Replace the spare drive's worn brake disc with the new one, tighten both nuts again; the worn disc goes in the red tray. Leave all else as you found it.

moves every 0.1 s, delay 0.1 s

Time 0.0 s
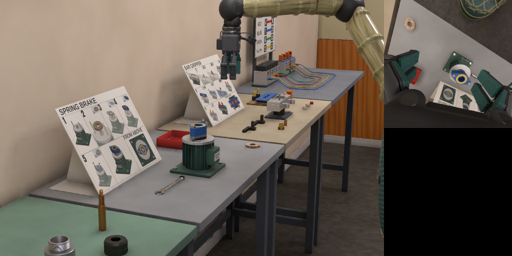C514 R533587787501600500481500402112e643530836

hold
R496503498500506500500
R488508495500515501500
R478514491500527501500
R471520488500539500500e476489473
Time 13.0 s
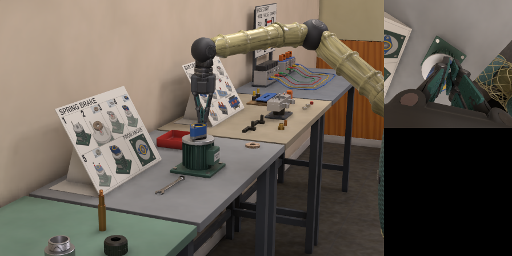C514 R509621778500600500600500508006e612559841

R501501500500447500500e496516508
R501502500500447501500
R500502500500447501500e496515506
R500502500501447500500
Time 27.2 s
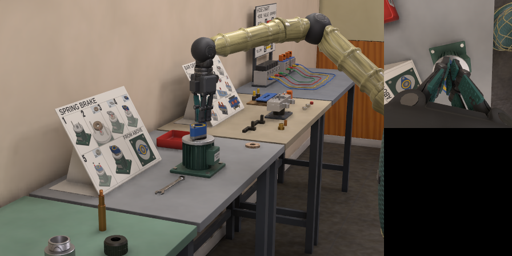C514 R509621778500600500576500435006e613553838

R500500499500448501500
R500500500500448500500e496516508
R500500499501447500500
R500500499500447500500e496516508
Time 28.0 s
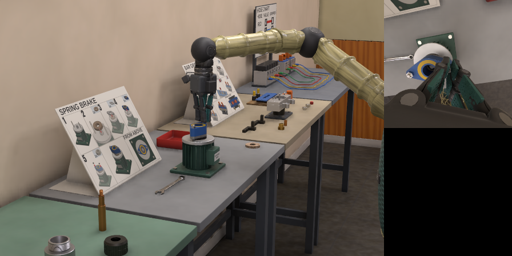C514 R509621778500600500554500584006e610566844

R500500499500447500500
R500500499500455500500
R500500499500469501516e499508503
R500500499500483501500
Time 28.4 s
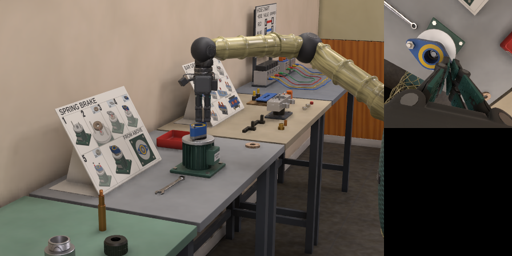C514 R509621778500600500496500600006e609570846

R500500499500494500500
hold
R501500499
R501500500500509500500
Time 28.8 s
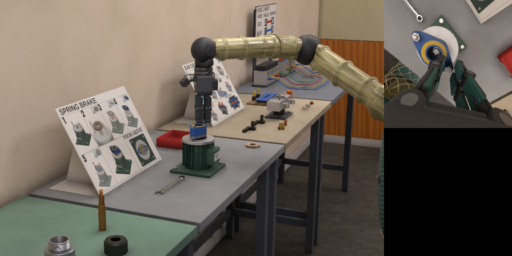C514 R509621778500600500487500599022e609571846

R500500500500523500500e501496499
R500499499500537500500
R500500499500546500500e503490497
R500499499500550500500
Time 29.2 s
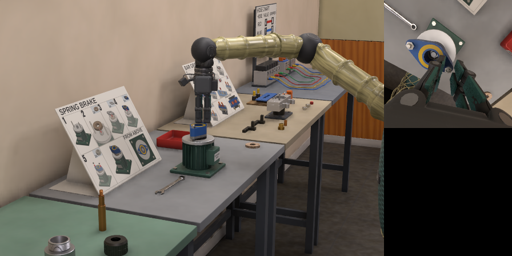C514 R509621778500600500527500596022e610567845

R500500500500552500500e503487495
R500499500500552500500
R500499499500553500500e504487495
R501499499500554500500
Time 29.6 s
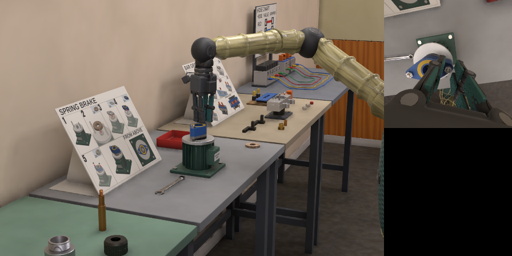C514 R509621778500600500587500549022e611561843

R500500500499554500500e505486494
R500499500500553500500
R500499500500553500500e504484491
R500499499500553500500
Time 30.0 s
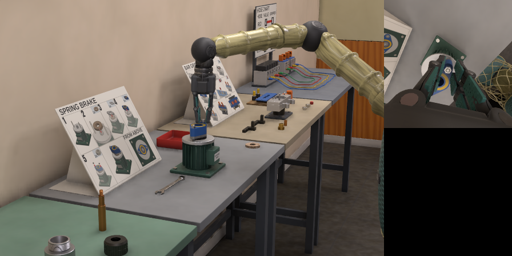C514 R509621778500600500595500470022e613554839

R501500499500553500500e504484491
R500499499500553500500
R500499500499553500500e504483489
R500498500499553500500
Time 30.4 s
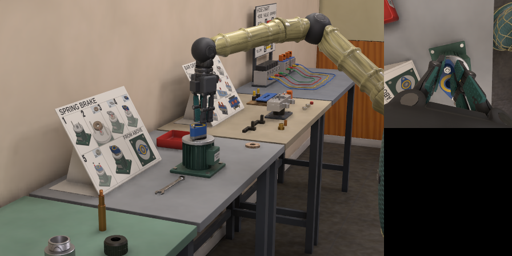C514 R509621778500600500534500406022e615547835

R500499500500553500500e504481485
R500499499500554500500
R500499499500555500500e504480482
R501499499500556500500
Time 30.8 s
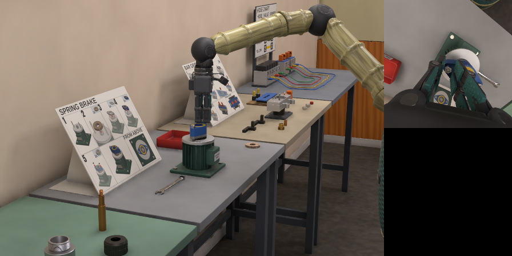C514 R509621778500600500455500411022e617538827

R500500500500556500500e504478478
R500499499500556500500
R500499499499557500500e504478473
R500499499499553500500
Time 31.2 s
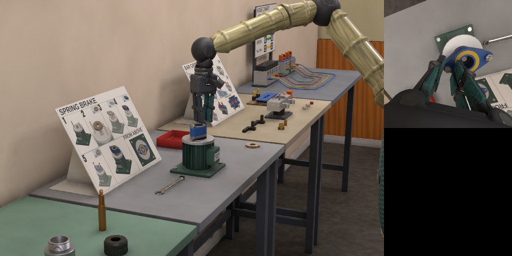C514 R509621778500600500406500466022e618528816

R500499500500546500500e502483475
R500499500500537500500
R501500500500527500500
R500500500500517500500
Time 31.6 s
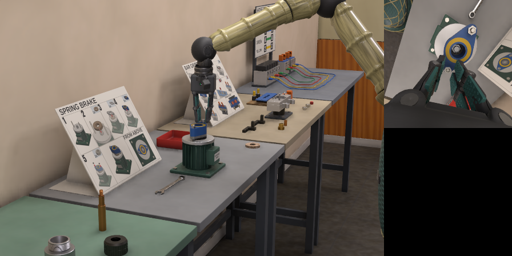C514 R509621778500600500406500533022e619522807

R500499499500510500500e500497495
R500499500500505500500
hold
hold
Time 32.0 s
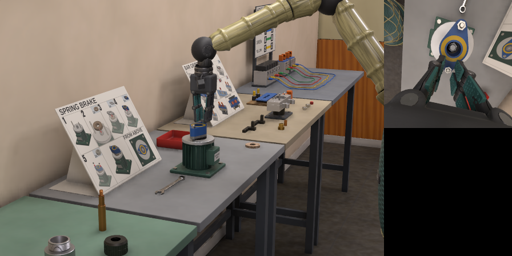C514 R509621778500600500409500542022e619521805

R500500499
hold
hold
R500500500500500500478
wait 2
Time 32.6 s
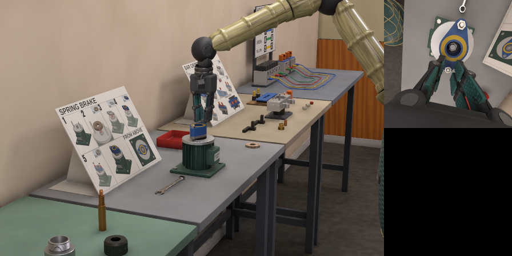C514 R509621778500600500409500542016e619521805

hold
hold
hold
R500499499500494500500
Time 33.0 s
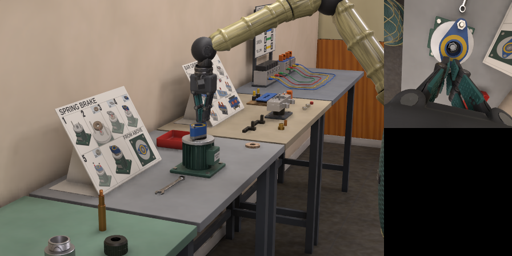C514 R509621778500600500409500542006e619521805

R500500499500481500500
R500500499500467500500e500513522
R500500499501455500500
R500500499500447500500e498521531
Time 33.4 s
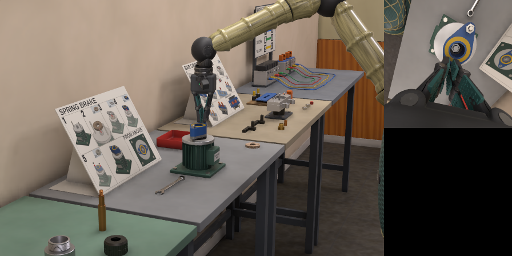C514 R509621778500600500400500497006e619526812

R500500499500445500500e498524532
R500500499500445500500
R500500499500446500500e497523525
R500500499500445500500
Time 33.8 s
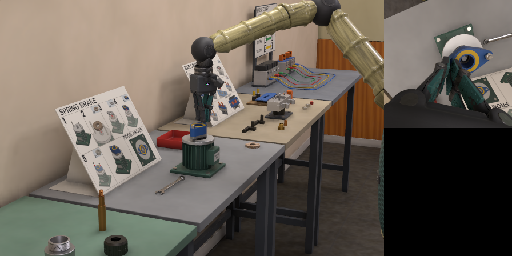C514 R509621778500600500435500424006e617536825

R500500499500446500500e496522522
R500500499500446501500
R500499499500445501500e496521518
R500499499500445500500
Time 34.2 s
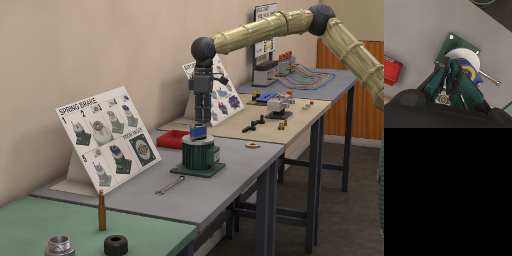C514 R509621778500600500512500401006e615545833

R500499499500446500500e496521515
R500499499500446500500
R500499500500447500500e496518511
R500499499500448501500
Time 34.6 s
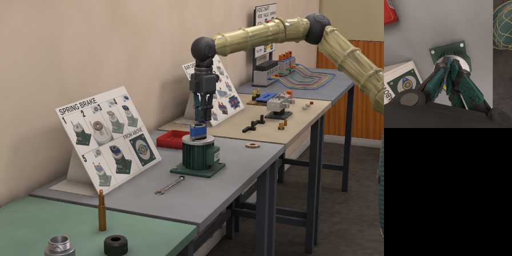C514 R509621778500600500581500441006e613553838

R500499499500448500500e496517510
R500499499501448500500
R500499499500448501500e496516508
R500499499500448501500
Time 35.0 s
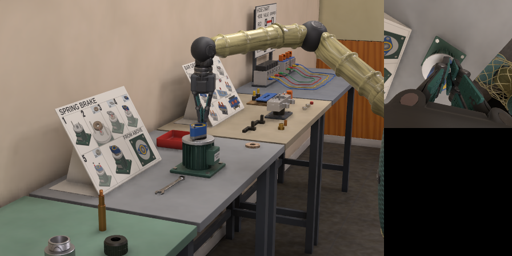C514 R509621778500600500599500516006e612560842

R500499499500448501500e496514506
R500499499500448501500
R500499499500448501500e497514506
R500499499500448501500
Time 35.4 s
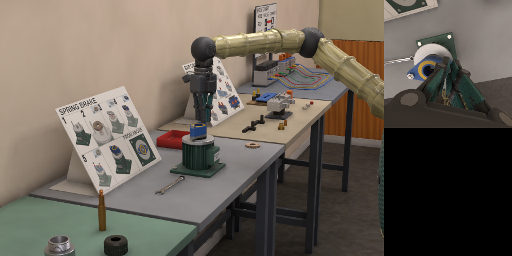C514 R509621778500600500559500581006e610566844

R500499499500448501500e497514506
R500499499500449501500
R500500500500459500500
R500501500501473500500e497508502
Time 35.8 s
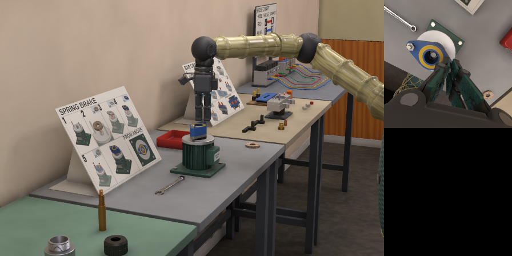C514 R509620778500600500496500600006e609570846

R501499499500486500500
R501497499500495500500
R500495499
R500494499
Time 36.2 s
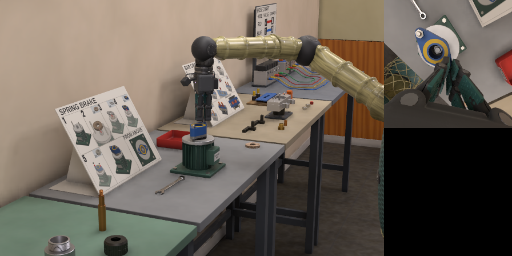C514 R509619778500600500478500597006e608571846

R500495500
hold
hold
hold
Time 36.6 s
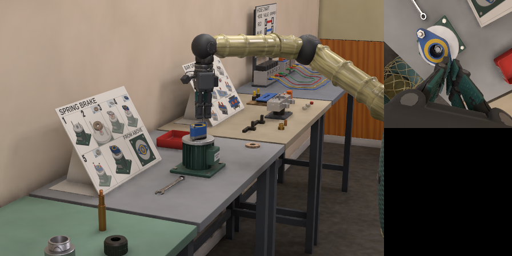C514 R509618778500600500478500597006e608571846

R500494496500505500500
R500490490500512500500
R500489477500522500500
R499492464500530500500e488485481
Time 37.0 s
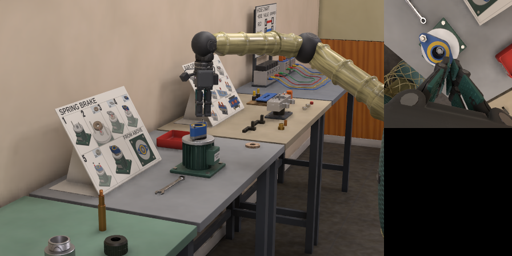C514 R509615771500600500502500600006e607567843

R499495455500535500500e485484476
R499498449500538500500e484481471
R499500447499539500500e484480469
R499503448499539500500e484481468
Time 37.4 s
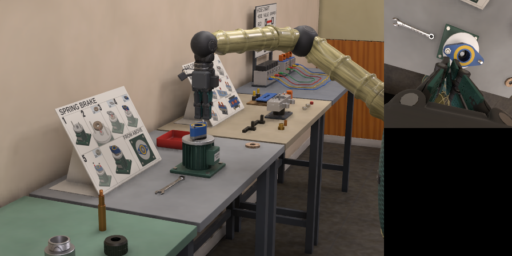C514 R509614749500600500556500583006e601559831

R499510451499542500500e485483469
R498519456499545500500e486486470
R499529464499546500500e488490474
R499538472500547501500e489493478
